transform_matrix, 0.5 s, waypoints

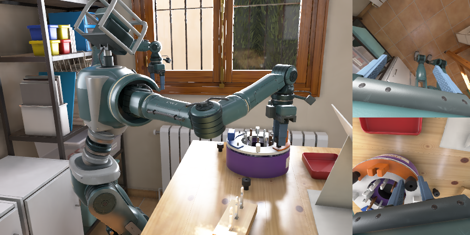R 414 -521 122, -2 -1 -100, -40 -91 2, 32. L 385 325 186, 0 0 -100, 0 -100 0, 110. Base. Camera -310 -1176 465, 46 85 -27, 88 -48 -3
right matrix: 0.914 -0.405 -0.023 0.414 -0.405 -0.914 -0.009 -0.521 -0.017 0.017 -1.000 0.122; gripper: 0.032
left matrix: 1.000 0.001 0.000 0.385 0.001 -1.000 0.000 0.325 0.000 0.000 -1.000 0.186; gripper: 0.110
base: 0.000 0.000 0.000

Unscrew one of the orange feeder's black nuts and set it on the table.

right matrix: 0.759 -0.650 -0.029 0.414 -0.651 -0.759 -0.007 -0.522 -0.017 0.024 -1.000 0.122; gripper: 0.020
left matrix: 1.000 0.001 0.000 0.384 0.001 -1.000 0.000 0.325 0.000 0.000 -1.000 0.186
